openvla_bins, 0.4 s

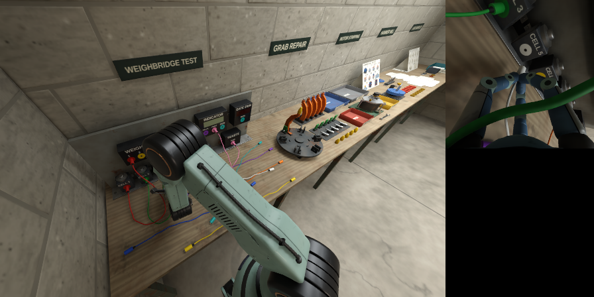R -275 173 788, -45 -22 87, 65 -74 14, 2, tips 0 -10 147, 5 3 145, -8 7 147. Base. Camera 1567, 0 -72 -69

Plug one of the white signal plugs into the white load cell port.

113 130 132 129 129 129 0 128 128 128 129 129 129 128 128 128 128 128 128
